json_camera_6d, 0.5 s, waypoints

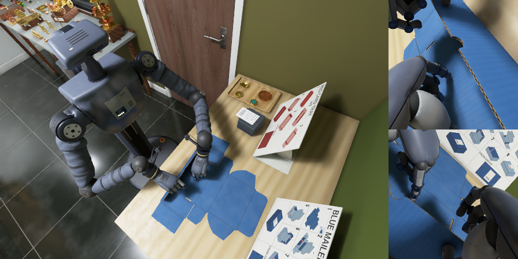R -80 279 920, 34 60 72, 83 17 -53, 29, tips 16 16 107, 16 78 108, 6 44 74, -10 40 66, -21 39 60. L 38 219 982, 29 50 82, 52 -80 30, 70, tips 15 12 123, 16 -103 124, 6 -44 75, -10 -40 66, -21 -39 60. Base. Camera 969, -9 -53 -84
{"right": {"position": [-0.080, 0.279, 0.920], "rotation": [0.440, -0.780, 0.445, 0.832, 0.168, -0.528], "gripper": 0.029, "thumb": [0.016, 0.016, 0.107], "index": [0.016, 0.078, 0.108], "middle": [0.006, 0.044, 0.074], "ring": [-0.010, 0.040, 0.066], "little": [-0.021, 0.039, 0.060]}, "left": {"position": [0.038, 0.219, 0.982], "rotation": [-0.805, -0.340, 0.486, 0.520, -0.799, 0.302], "gripper": 0.070, "thumb": [0.015, 0.012, 0.123], "index": [0.016, -0.103, 0.124], "middle": [0.006, -0.044, 0.075], "ring": [-0.010, -0.040, 0.066], "little": [-0.021, -0.039, 0.060]}, "base": [0.000, 0.000, 0.000]}

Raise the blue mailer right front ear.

{"right": {"position": [-0.159, 0.290, 0.911], "rotation": [0.526, -0.745, 0.410, 0.726, 0.142, -0.673], "gripper": 0.030, "thumb": [0.016, 0.016, 0.107], "index": [0.016, 0.078, 0.108], "middle": [0.006, 0.044, 0.074], "ring": [-0.010, 0.041, 0.066], "little": [-0.020, 0.039, 0.059]}, "left": {"position": [0.038, 0.222, 0.997], "rotation": [-0.798, -0.365, 0.480, 0.523, -0.816, 0.247], "gripper": 0.056, "thumb": [0.015, 0.012, 0.123], "index": [0.023, -0.092, 0.127], "middle": [0.006, -0.043, 0.075], "ring": [-0.010, -0.040, 0.066], "little": [-0.021, -0.039, 0.060]}, "base": [0.000, 0.000, 0.000]}
